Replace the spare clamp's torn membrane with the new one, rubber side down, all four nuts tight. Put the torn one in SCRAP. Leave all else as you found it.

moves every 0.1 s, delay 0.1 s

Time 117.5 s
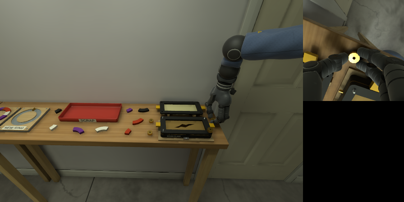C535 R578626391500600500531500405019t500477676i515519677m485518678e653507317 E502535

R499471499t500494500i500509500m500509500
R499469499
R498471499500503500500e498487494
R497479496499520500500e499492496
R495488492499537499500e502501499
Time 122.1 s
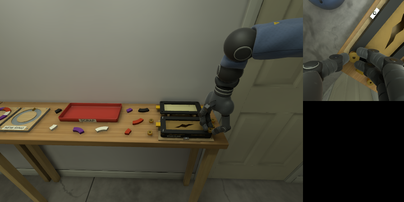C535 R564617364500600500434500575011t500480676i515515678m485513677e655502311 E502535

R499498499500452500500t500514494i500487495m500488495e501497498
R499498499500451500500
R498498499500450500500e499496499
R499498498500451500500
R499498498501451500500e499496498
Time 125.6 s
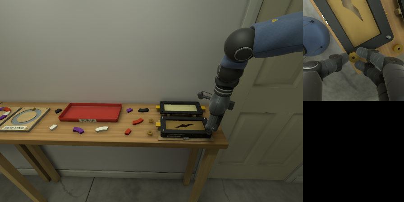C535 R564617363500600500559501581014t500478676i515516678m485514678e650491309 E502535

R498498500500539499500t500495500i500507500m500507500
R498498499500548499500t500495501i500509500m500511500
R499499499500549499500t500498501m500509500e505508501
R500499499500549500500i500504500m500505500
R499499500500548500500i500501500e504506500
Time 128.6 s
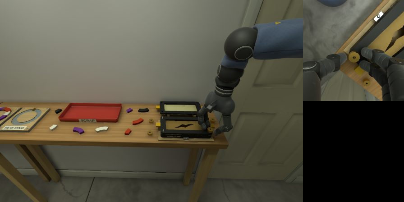C535 R564617364500600500440500580028t500474677i515525678m485524678e656504312 E502535

hold
Rt500505500i500495500m500496500
R498499499
Rt500505500i500495500m500496500
R499499499t500505500i500495500m500496500
Rt500500499i500495500m500496500
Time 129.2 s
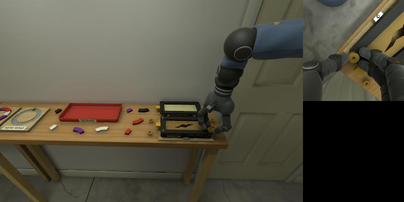C535 R564617364500600500440500580020t500478677i515520678m485521678e656504312 E502535

Rt500500499i500495500m500496500
Ri500499500m500496501
Rm500496500
R499499499t500500501i500501500m500495500
R499499499500497500500t500503499i500496499m500498499
R499499499500480500500t500509497i500492497m500494497e500498499
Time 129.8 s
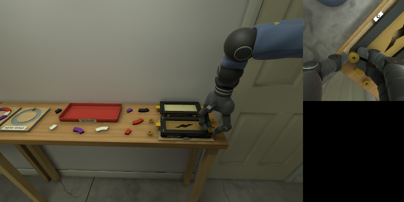C535 R564617364500600500439500579017t500477677i515518678m485516679e656504312 E502535

R499499499500462500500
R499499499500453500500i500494498e500497498
R499498499500451500500t500508497i500494498m500494498
R499498499501451500500t500510497i500493498m500493498e500497498
R499498499501451501500t500511496i500491497m500492497
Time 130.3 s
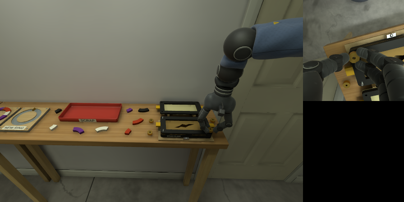C535 R564617364500600500400500509012t500480676i515515677m485514677e655501311 E502535

R499498499500451501500t500513495i500490496m500490496e501497497
R499499499500451500500
R498499499501451500500t500514495i500489496m500489496e499496499
R498498498501451500500
R499498498500451500500e500497498
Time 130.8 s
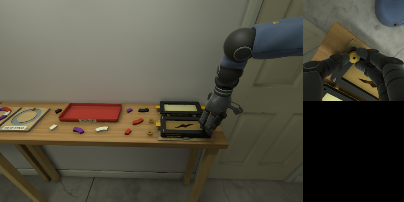C535 R564618364500600500425500433011t500481676i515514677m485514677e654499311 E502535

R499499499500451500500
R499499499500451500500e500497498
R499499498500451500500
R499499498500450500500e500497499
R499499499500451501500
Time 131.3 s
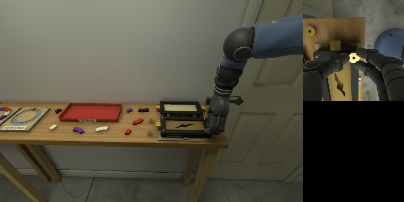C535 R564617364500600500507500400011t500480676i515514677m485513677e652496311 E502535

R499499499500451501500e500497498
R500499498501451500500
R499499498501451500500e499496498
R499499499500451500500
R500499499500451500500e499496498
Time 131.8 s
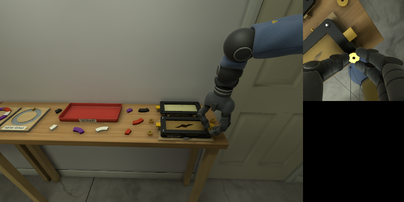C535 R564617364500600500583500445011t500480676i515514677m485513677e651494310 E502535

R500499499500451501500
R499499499500451500500e499496499
R499499499501451500500
R499499499501451500500e499496498
R499499499500451500500
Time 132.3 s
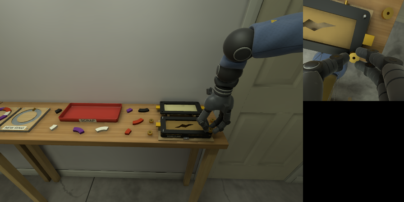C535 R564617364500600500595500532011t500480676i515514677m485513677e650491309 E502535

R499499499500451500500e498496499
R499499499500451501500
R499499499500460501500e500497498
R499499499500479500500
hold
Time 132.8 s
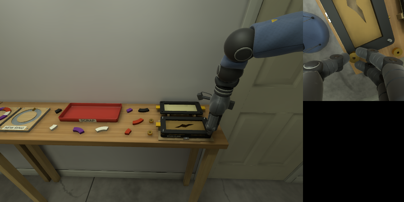C535 R564617364500600500542501591011t500480676i515514677m485513678e648488309 E502535

hold
Rt500512495i500492497m500492497e505507500
R499498499t500504498i500497499m500497499e508512501
Rt500499500i500501500m500501500e508513502
R499499500501503500500t500498500i500502500m500502500e507512502
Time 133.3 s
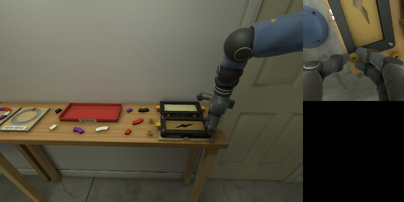C535 R564617364500600500541501591012t500480676i515515678m485514678e650491309 E502535

R499499499500520500500t500497500i500503500m500503500
R499498499500538499500t500496500i500504500m500504500
R499498500500547499500t500494500i500509500m500509500
R499499499500549499500i500509500e504507501
R499499499500549500500t500499500i500506500m500506500
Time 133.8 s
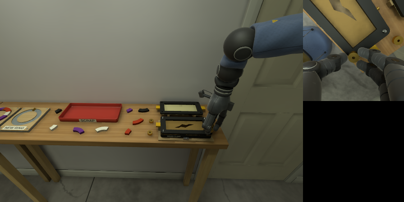C535 R564617364500600500583500555025t500474676i515521678m485521678e652495310 E502535

R499499499500549500500i500502500e504506500
R499499499500549499500
R499498500500549499500
R498499500500549500500e504507500
R499499499500548500500e500499498
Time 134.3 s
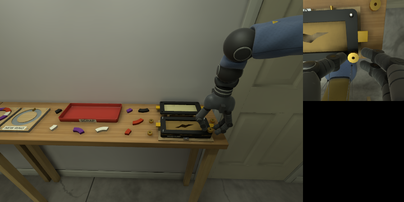C535 R564617364500600500595500468029t500474676i515525678m485525678e653498311 E502535

R499499498499547499500e499497499
R498498499499547500500
R499498500500548500500e504506500
R500499500500549499500
R499499499500549499500e503506501
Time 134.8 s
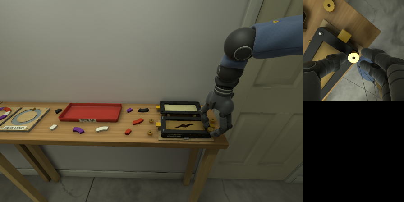C535 R564617364500600500535500406029t500474676i515525678m485525678e653498311 E502535

R499499499500548499500
R499498498500549499500e504506500
R499498499500549500500
R499498499500549500500e504506499
R500499499499549500500
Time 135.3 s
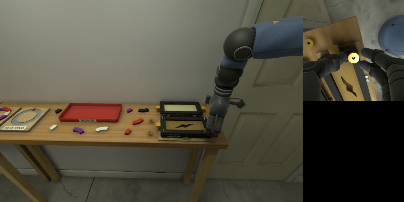C535 R564617364500600500440500420029t500474676i515525678m485525678e654500311 E502535

R499499499499549500500e502506501
R499499499500549499500
R499499498500549499500
R499499498500548500500e504507499
R499499499500549500500
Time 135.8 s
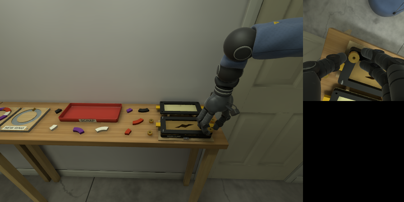C535 R564617364500600500401500489029t500474676i515525678m485525678e656503311 E502535

R499498499500549500500e502505500
R499498499499549500500
R498498499499549499500e502506502
R499499499500549499500
R499499499500545499500e503505500
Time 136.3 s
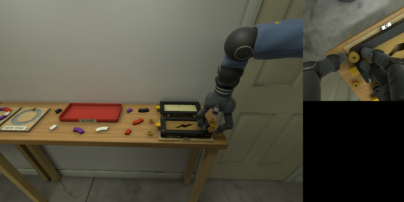C535 R564617364500600500430500572029t500474676i515525678m485525678e656505312 E502535

R499499499500528500500
R498498499500510500500
hold
hold
R499500499500500500500t500504500i500496500m500496500e501498498
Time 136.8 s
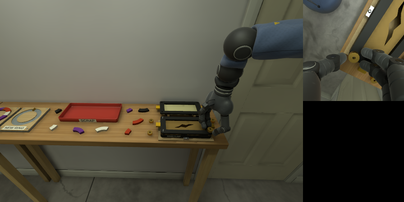C535 R564617364500600500459500591029t500474676i515525678m485525678e656506312 E502535

Rm500495500e499494497
Rt500504500i500496500
Rt500504500i500496500m500495500
Rt500504500i500496500m500495500
Rt500501500i500496500m500495500
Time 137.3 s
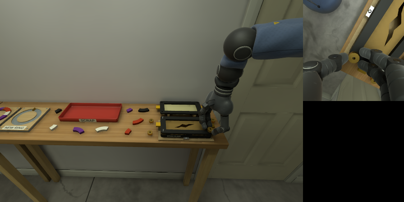C535 R564617364500600500459500591017t500479677i515519678m485518678e655503312 E502535

Rt500499500i500496500m500495500
Ri500496500m500495500
Ri500496500m500500499
R499499499501497500500i500495500m500501500e501498498
R499499499501482500500t500504499i500498499m500497499e498492497
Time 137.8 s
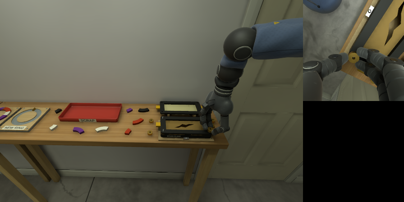C535 R564617364500600500457500590015t500478677i515515678m485515678e655503312 E502535

R499499499500465500500t500510497i500495498m500492498
R499499499500456500500t500513495i500492496m500490496e499496498
R499499499500453500500t500513495i500491496m500490496
R499498499500452500500t500514494i500490496m500489496e500496498
R499498500500451500500
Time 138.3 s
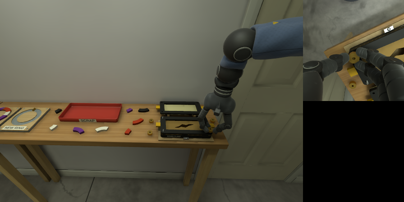C535 R564617364500600500406500535011t500480676i515514677m485513678e654499311 E502535

R499498499501451500500m500489496e500497498
R499498499500451501500
R498498499500451500500e500496498
R498498499500452500500
R498498499501453500500
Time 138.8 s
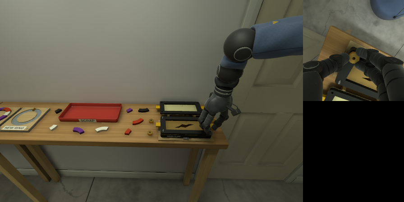C535 R564617364500600500415500448011t500480676i515514677m485513678e652497310 E502535

R499499499501453500500
R499498499500452500500
R498498499500451500500
R498499499500451500500e500498499
R499498499501451501500
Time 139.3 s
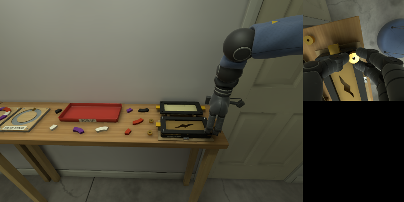C535 R564617364500600500488500401011t500480676i515514677m485513678e652496310 E502535

R499498499501451500500e500496498
R499499499500451500500
R498499499500451500500e498496499
R499499499500451501500
R499498498501451501500e500496496
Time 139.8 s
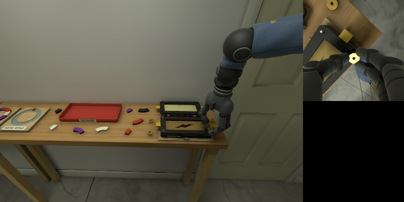C535 R564617364500600500571500429011t500480676i515514677m485513678e651493310 E502535

R499498498501451500500
R499499499501451500500
R499499499500451500500e499497499
R499498499500451500500
R499499499500451500500e499496498
